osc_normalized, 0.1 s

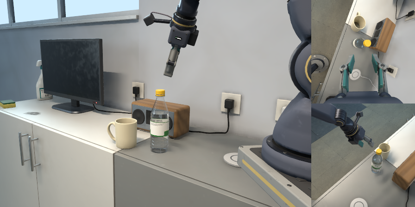R 552 124 297, 47 13 -87, 85 -32 41, 48. Camera -197 270 348, 97 -13 -21, -13 -99 2

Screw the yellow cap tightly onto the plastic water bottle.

done
